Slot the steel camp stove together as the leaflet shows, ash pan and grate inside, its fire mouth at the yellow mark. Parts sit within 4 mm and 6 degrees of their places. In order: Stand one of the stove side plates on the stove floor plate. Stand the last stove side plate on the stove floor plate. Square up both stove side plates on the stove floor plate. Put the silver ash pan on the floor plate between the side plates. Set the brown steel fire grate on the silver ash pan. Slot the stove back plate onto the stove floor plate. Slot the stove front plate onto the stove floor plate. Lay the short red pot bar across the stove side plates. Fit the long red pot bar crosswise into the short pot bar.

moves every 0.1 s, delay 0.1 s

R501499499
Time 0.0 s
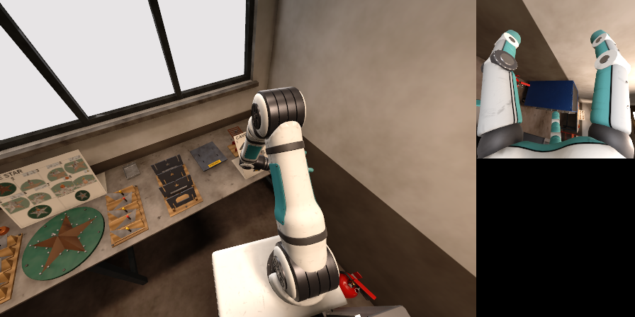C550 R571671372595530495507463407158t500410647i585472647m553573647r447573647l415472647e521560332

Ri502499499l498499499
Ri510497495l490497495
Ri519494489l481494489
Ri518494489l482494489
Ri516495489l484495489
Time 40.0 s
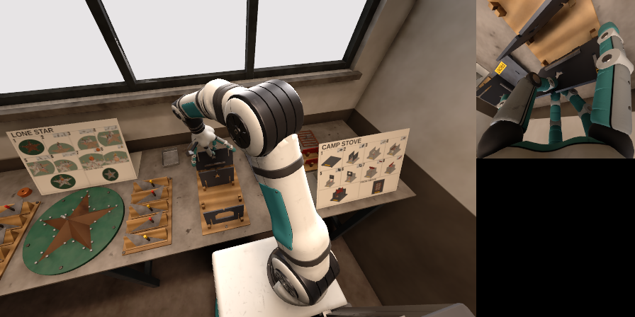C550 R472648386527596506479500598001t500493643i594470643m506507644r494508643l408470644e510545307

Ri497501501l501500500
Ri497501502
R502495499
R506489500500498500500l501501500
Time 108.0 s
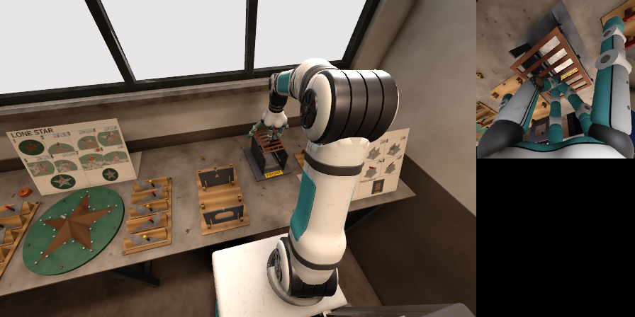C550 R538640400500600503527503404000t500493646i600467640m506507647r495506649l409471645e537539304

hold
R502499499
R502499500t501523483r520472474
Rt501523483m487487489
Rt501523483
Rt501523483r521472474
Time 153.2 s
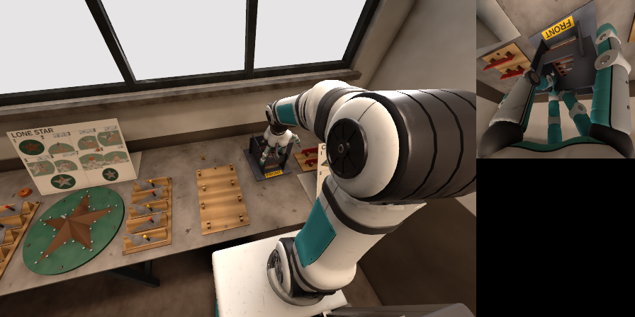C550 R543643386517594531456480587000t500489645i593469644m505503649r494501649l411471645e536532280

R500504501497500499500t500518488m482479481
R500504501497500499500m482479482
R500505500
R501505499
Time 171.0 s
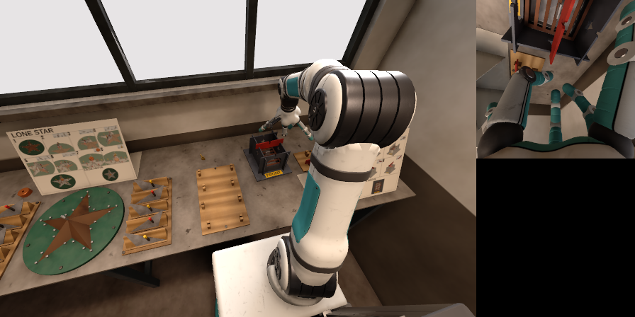C550 R559638409518596523539471587025t500479646i613463629m512517646r488517647l387463629e539538301

R514503501505516506500
R513503501505516505500
R513503501505516505500
R513503500504516506500
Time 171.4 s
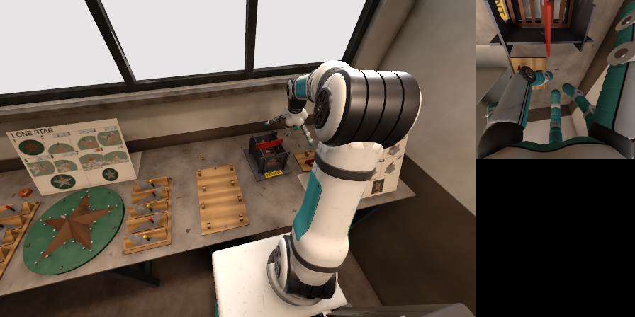C550 R565640410516595526562469572025t500479646i613463629m512517646r488517647l387463629e541538301

R513503500504516506500
R512503500504517506500
R511503499504517506500
R511503499503516506500
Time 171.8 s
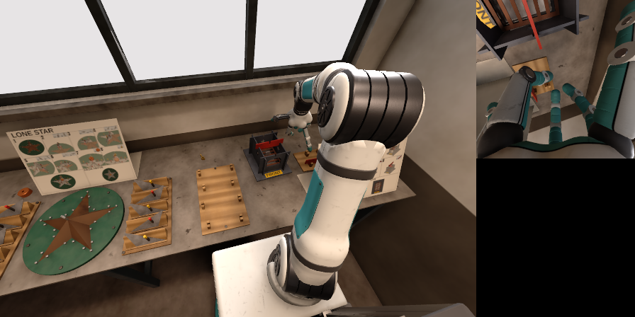C550 R570641410515595528581472552025t500479646i613463629m512517646r488517647l387463629e543539302

R511503499502516506500
R512504499502517505500
R512504499502517505500
R511503499502517506500
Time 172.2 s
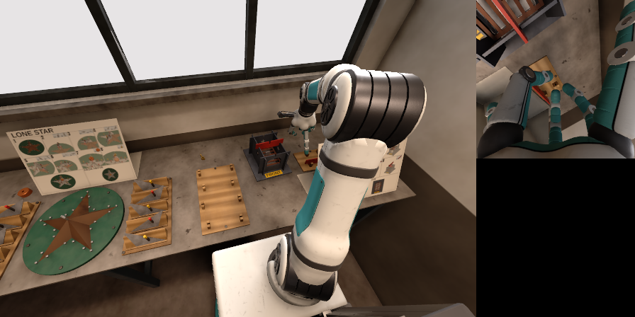C550 R575643410514595528594478528025t500479646i613463629m512517646r488517647l387463629e545539304

R511503498501517506500
R511503498501517506500
R511503498501517505500
R511504498500517505500
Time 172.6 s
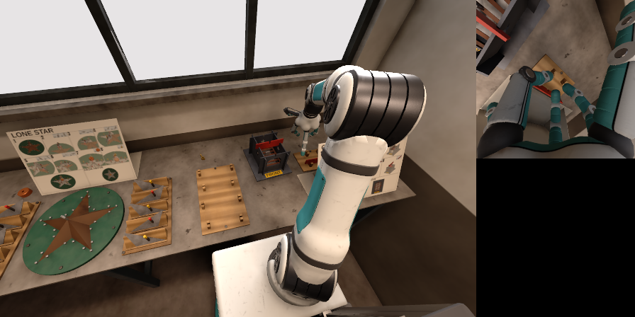C550 R580645410512596527599487502025t500479646i613463629m512517646r488517647l387463629e547540305

R511504498499516506500
R511503498499516506500
R512504497499517505500
R512504497499517505500
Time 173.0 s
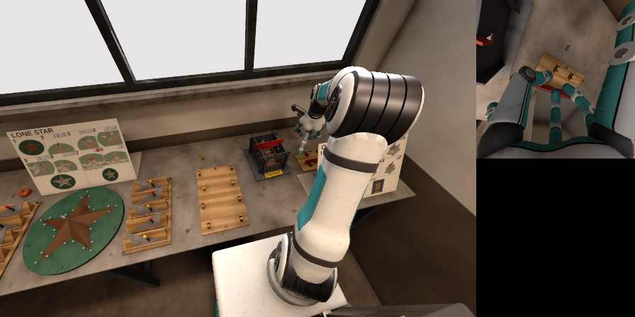C550 R585647409510597523597495476025t500479646i613463629m512517646r488517647l387463629e549542308

R512504497498517506500
R512504497497517506500
R512504497497517505500
R512504496497516505500
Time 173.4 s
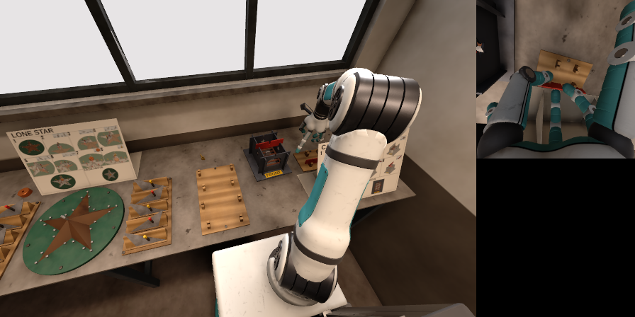C550 R589649408507598518589502454025t500479646i613463629m512517646r488517647l387463629e552544311

R513505495496516506500
R514505496496517506500
R514506495496516505500
R515506494495516505500
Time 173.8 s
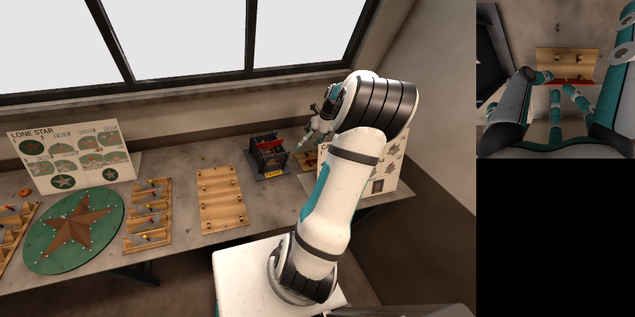C550 R596652406502599510572506430025t500479646i613463629m512517646r488517647l387463629e557548315

R516506495495516505500
R517508494495516505500
R518508493494516505500
R519509492494516505500
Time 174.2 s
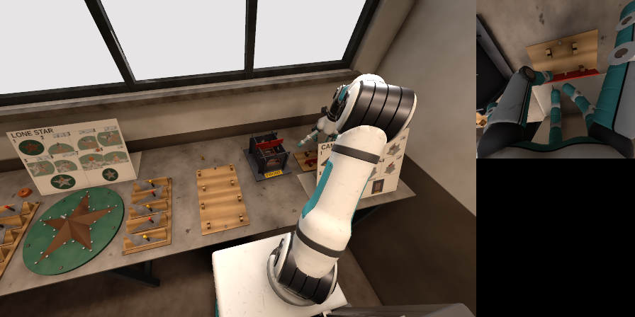C550 R603656403495600502552505414025t500479646i613463629m512517646r488517647l387463629e563553319

R521512491495517504500
R524514489496517503500
R521514489497514502500
R514514492499510501500
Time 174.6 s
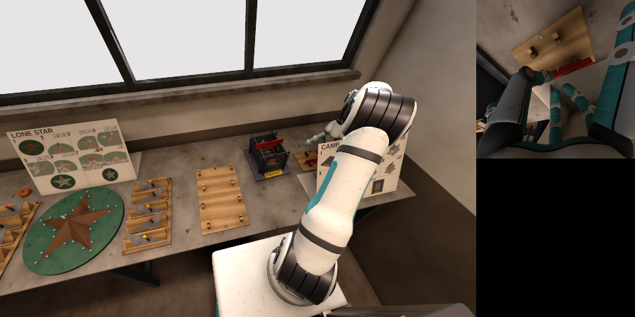C550 R612662399488599497528500404025t500479646i613463629m512517646r488517647l387463629e570559322

R507510496500506500500
R502504498
hold
R499499499500500500500
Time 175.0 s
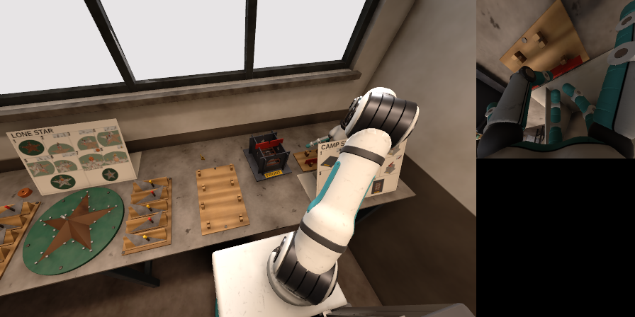C550 R615665397488599497521500402025t500479646i613463629m512517646r488517647l387463629e572560322

hold
R498503498t500503500m499498500r502497500
R496509497t500503499m499498499r502497499
R495514497t500510495i496501503m495493496r506492495l504501503
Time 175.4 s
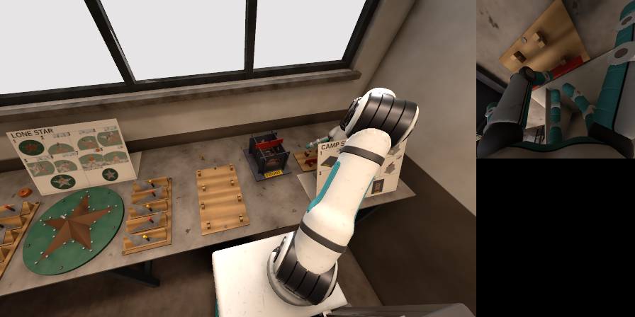C550 R614668397487599497520500402022t500481646i613463629m512516646r489515647l387463629e572560323

R496515498t500502501i501500500m499499501r501499500l499500500
R498514498t500502499i501500500m499498499r502497499l500500501
R499511499t500508495i497501503m495494496r505493496l503501503
R499508499t500498501i500500499m500500501r499501501l500500499
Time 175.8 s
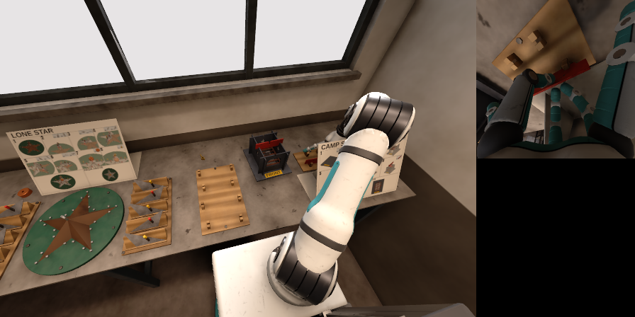C550 R613674397487599497520500402011t500487644i612464630m509512644r492510644l388464630e572562324

hold
Rt500493504m503505503r497504503
Rt500503499i503499497m499498499r502497499l497499497
Rt500500501i504499496m500500501r500500501l496498496
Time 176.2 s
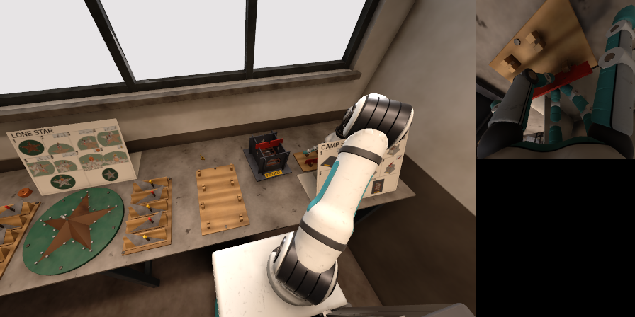C550 R613675397487599497520500402015t500484646i609465633m510513646r491512646l392465633e572562324

Rt500504501m498497501r502498501
Rm498498501r502498501
Rt500505500m497496500r503496500
Rt500506500m496495500r503495500
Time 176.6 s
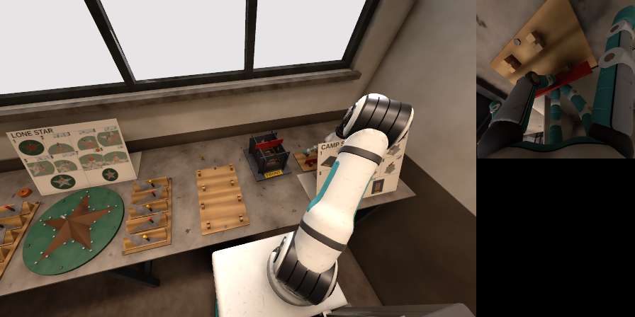C550 R613675397488599497520500402008t500488647i609465633m508511647r493509647l390464632e572562324

Rt500505500r503496500
Rt500504500m496495500r505494502
Rt500503498m494493500r503497498
Rt500513492i502499498m492490492r509489490l499500499
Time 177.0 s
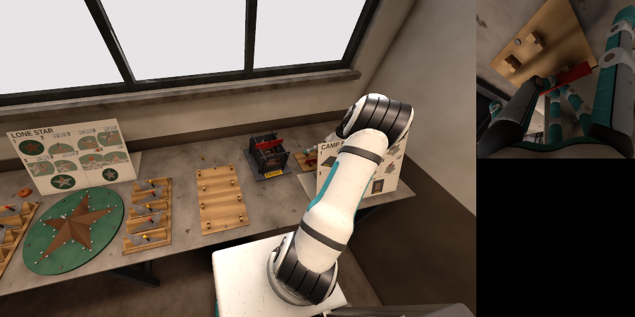C550 R613675397488599497520500402003t500491648i609465633m507508649r494508651l390464632e572562324

Rt500521484i499500500m487484484r514483482l502501502
Rt500526481i496501503m485481480r516480480l505502504
Rt500524482i495501504r515480482l506502505
Ri497501503r515479482l506502505
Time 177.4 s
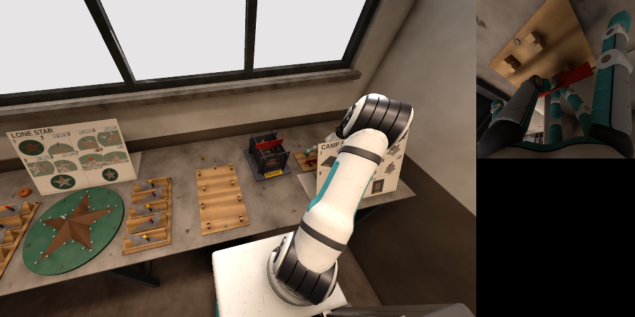C550 R613675397487599497520500402000t500493646i602467638m506507647r495507648l395466636e572562324

Ri498501501l506502505
R499495499l504501503
R499491499i497501502
R500487499i495502503
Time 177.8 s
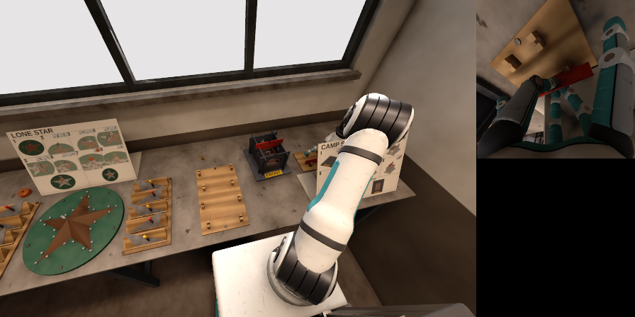C550 R613674397488599497520500402000t500493646i600468640m506507647r495507648l400467640e572562324

R500484499
R500481499
R499482499i496501502m485481483
R499489499
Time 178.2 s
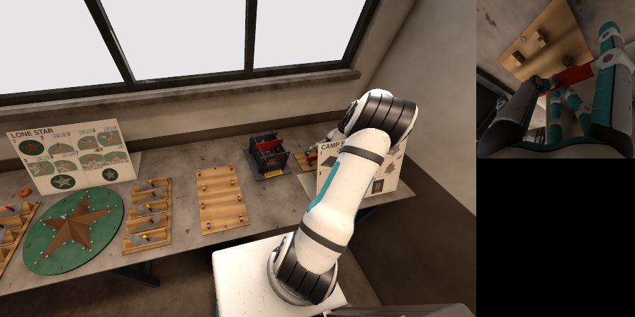C550 R613667397488599497520500402000t500493646i595469643m506507647r495507648l400467640e571559322

R499495499i496501502
hold
hold
R497490499500498500500i498501501l500501500
R493481500500494500500
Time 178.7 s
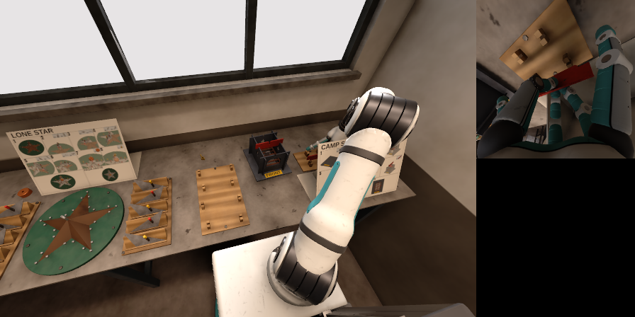C550 R613666397488599497520500402000t500493646i592470644m506507647r495507648l400467640e571559322

R484476501500489500500
R477477501499485500500i498500500m485481484l501500501
R475480502499483500500l502500501
R476484502499482501500
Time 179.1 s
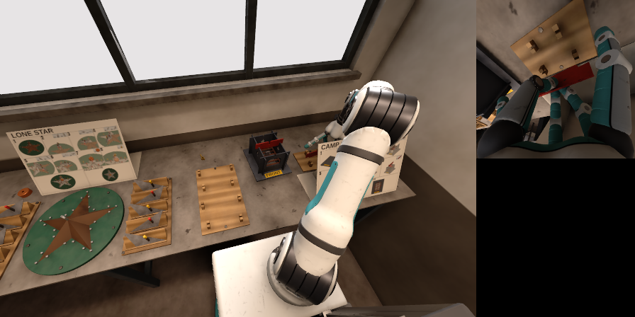C550 R606657398489599494539499408000t500493646i589471645m506507647r495507648l401468640e565554320

R479486501498482501500
R481489501498483500500m485482484r515479481l502501501
R482490501499483500500
R483491501499482501500l503501501
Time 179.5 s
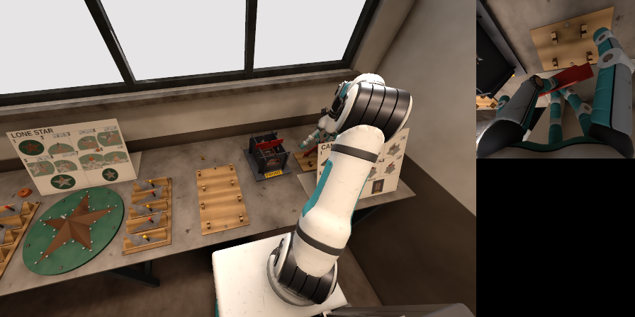C550 R597652399491599489562497422000t500493646i588471645m506507648r495507648l404469642e560552320

R483491501499482501500
R484492501499483500500l503501501
R484492501499483500500t501523483l504501502
R485493500498482500500
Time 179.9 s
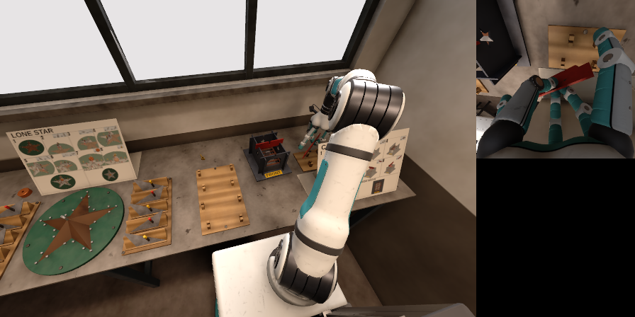C550 R590648400494599486581497442000t500493646i588471645m506507648r495507648l407470643e557551320

R484493501499482500500
R484493501499483499500
R483492501499483499500
R483493501499482500500
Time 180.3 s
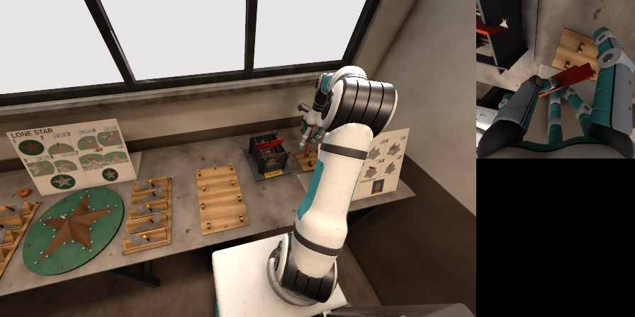C550 R583646401499599483594495466000t500494646i589471645m506507648r495507648l410471645e552550320

R483493500499482500500
R481492501499483499500
R479491501499483499500
R476492501499483499500
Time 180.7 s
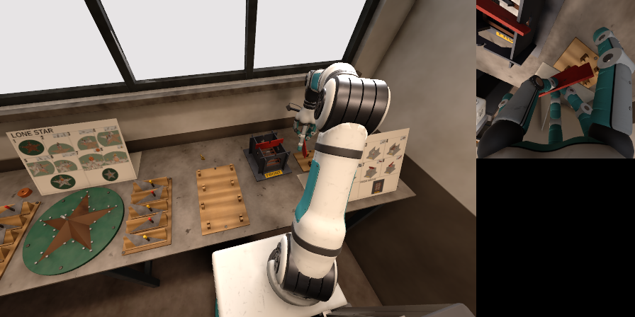C550 R575643402505598482600494493000t500494646i589471645m506507648r495507648l410471645e548548319

R472491502499482499500
R468490503499483499500
R462489503499486500500
R457489503499489500500
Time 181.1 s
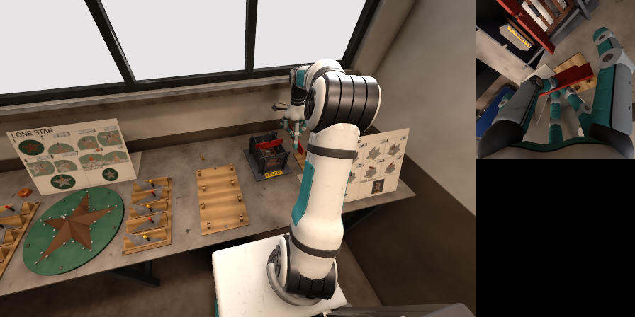C550 R562639403511598483598492519000t500494646i589471645m506507648r495507648l410471645e541547318

R454489504500494500500
R454491504
R462497503t501524483m486483485r516478481l501501500
R473503502
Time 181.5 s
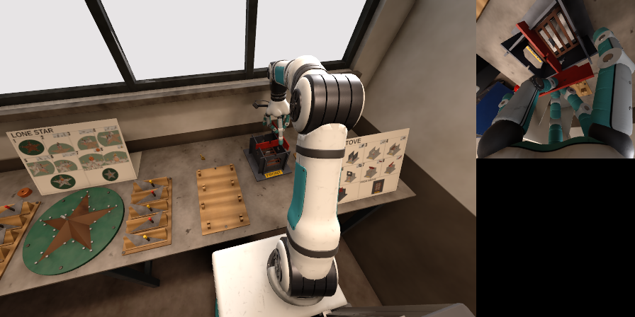C550 R542636406513598484596492527000t500494646i589471645m506507648r495507648l410471645e535547318

R487508501
R497509500
R501505499
hold
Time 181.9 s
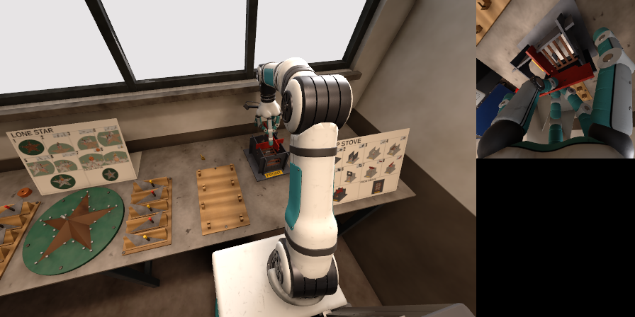C550 R536639407513598483596492527001t500494646i589471645m506508648r495508648l411471645e534548320

hold
hold
R500499499
R501500499t501523483r516477480
R501501499500499499500
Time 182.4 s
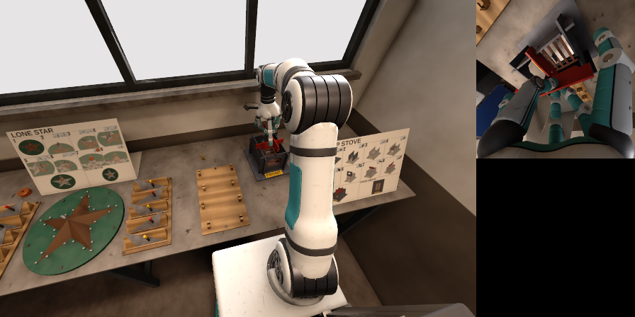C550 R536640407512598484596492527001t500494646i589471645m506508648r495508648l411471645e534548320

R502501500
R502501500499499499500
R502503500
R501505499
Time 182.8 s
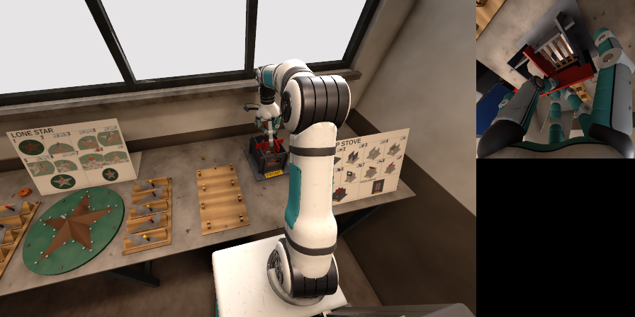C550 R537641407514598483596491528001t500494646i589471645m506508648r495508648l411471645e533549321

R501507499
R500508499
R500508499t501523482r516477479
R501507499
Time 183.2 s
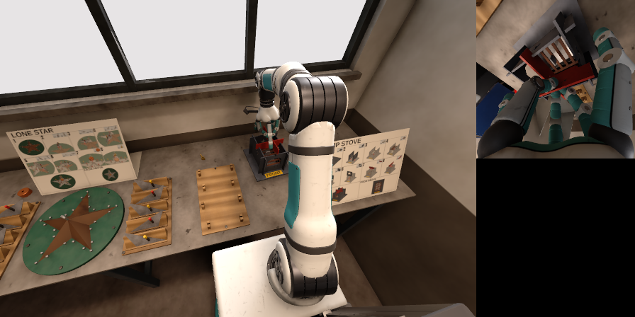C550 R537645407514597483596491528001t500494646i589471645m506508648r495508648l411471645e533549321

R501506499
R501506499t501523482
R501506499t501523482
R501507499t501523483
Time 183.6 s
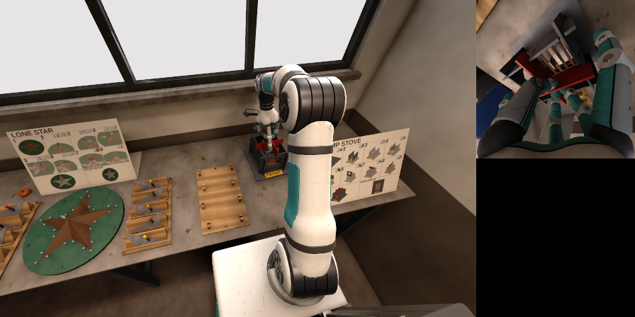C550 R537649407514598483596491528001t500494646i589471645m506508648r495508648l411471645e533550323

R500507499t501523483m486483486
R500507499t501523483
R501504499t501523483
R501501499t501523483
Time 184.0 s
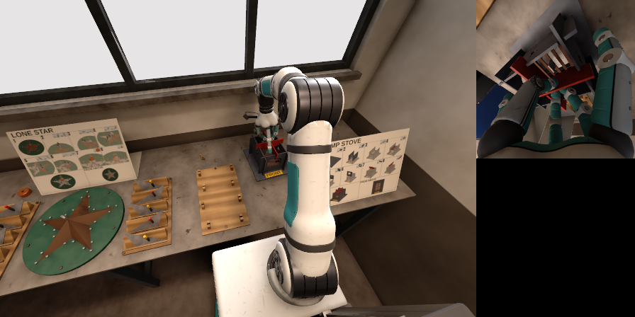C550 R537651407514598483596491528001t500494646i589471645m506508648r495508648l411471645e533551324

Rt501523483
Rt501523483
Rt501523483
R501502499t501512493m492491494r509487491
Rt500499500m500499500r500499500
Rm500501500r500501500
R501502499m500500499r500500499
Rt500500499m500500499r500500499
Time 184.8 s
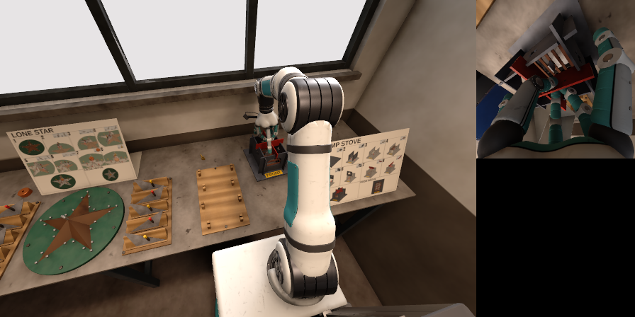C550 R537652407514597483596491528004t500492646i589471645m507509649r493509649l411471645e533551324

Rt500499499i502500499m500501499r500501499l498499499
Rt500495499i504499498m502503499r498503499l496499498
Rt500490500i514496493m503505499r496505499l488496494
Rt500489501i515495492m504505499r496506499l487496492
